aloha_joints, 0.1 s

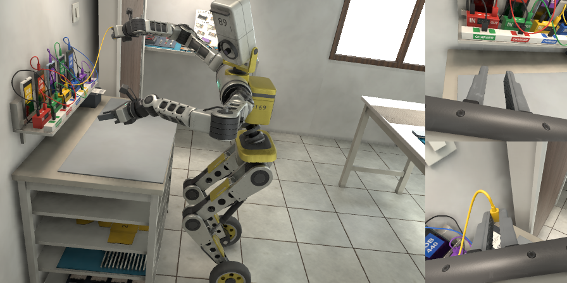R joints 117 35 -98 85 -135 103 86, 594 -320 378, 57 -70 -42, -77 -63 0, 11. L joints 120 75 -122 121 -134 28 55, 536 256 217, 85 -32 -41, -35 -94 1, 26. Torso joints 294. Base. Camera 291 1525 792, -11 -89 -45, -99 6 13
[2.096, 1.303, -2.138, 2.105, -2.335, 0.495, 0.967, 0.23, 2.046, 0.615, -1.717, 1.478, -2.359, 1.804, 1.493, 0.10, 0.294, 0.000, 0.000, 0.000]

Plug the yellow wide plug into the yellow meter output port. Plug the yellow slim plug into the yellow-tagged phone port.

[2.110, 1.322, -2.150, 2.101, -2.294, 0.482, 0.913, 0.23, 2.045, 0.615, -1.717, 1.478, -2.359, 1.803, 1.493, 0.00, 0.294, 0.000, 0.000, 0.000]
